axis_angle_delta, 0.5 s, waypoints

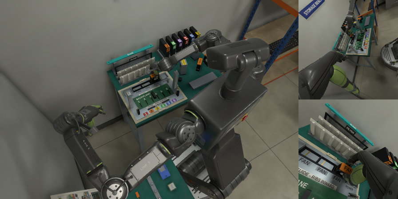R 532 -51 39, -2 2 -100, 98 -20 -2, 19, tips 15 29 124, 23 62 125, 7 62 124, -10 43 56, -22 42 51. L 346 447 271, -1 -1 -100, -49 87 -1, 96, tips 15 12 123, 21 -106 124, 4 -106 125, -13 -107 122, -28 -104 102. Base. Camera -139 502 1136, 42 -31 -85, -63 -78 -2

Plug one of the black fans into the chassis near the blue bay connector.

right position: 0.1 0.0 0.3; rotation: 0.23 0.94 0.25 0.3; gripper: 3.8; thumb: 0.0 -1.1 0.0; index: 0.0 1.2 0.0; middle: 0.0 1.2 0.0; ring: 0.0 -0.2 0.4; little: 0.0 -0.1 0.4
left position: 0.0 0.0 -0.1
base: -0.1 0.0 0.0
